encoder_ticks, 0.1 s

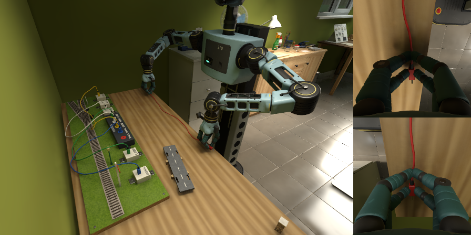R joints 64 85 -86 119 77 -72 35, 370 -358 28, 0 0 -100, 100 2 0, 0, tips 19 -3 131, 19 6 132, -19 10 130, -19 -11 130. L joints 48 77 -70 128 70 -79 53, 348 282 29, 0 0 -100, -100 -4 0, 0, tips 19 3 131, 19 -6 132, -19 -11 130, -19 10 130. Torso joints 680. Base. Camera 818 783 605, -43 -72 -55, -87 50 3
2781,3012,1070,3402,2926,1224,2446,0,19,-3,131,19,6,132,-19,10,130,-19,-11,130,2593,2928,1254,3508,2846,1149,2654,0,19,3,131,19,-6,132,-19,-11,130,-19,10,130,680,0,0,2048

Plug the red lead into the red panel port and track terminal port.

2840,3046,1136,3452,2999,1119,2444,0,19,29,107,19,-38,92,-19,-30,97,-19,31,97,2659,2954,1320,3557,2947,1058,2660,0,19,-28,108,19,39,91,-19,31,97,-19,-31,97,680,0,0,2048
